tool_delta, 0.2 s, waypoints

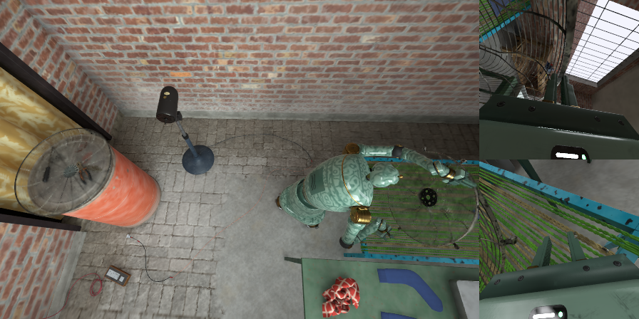R 1103 1832 109, 56 71 -43, -73 18 -66, 32. L 1307 1239 358, 86 9 -50, 10 -99 0, 9. Base. Camera 2359, -4 91 40, 100 4 0

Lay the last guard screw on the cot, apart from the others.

R501482493508494515500 L500502501499500501491 B500500500
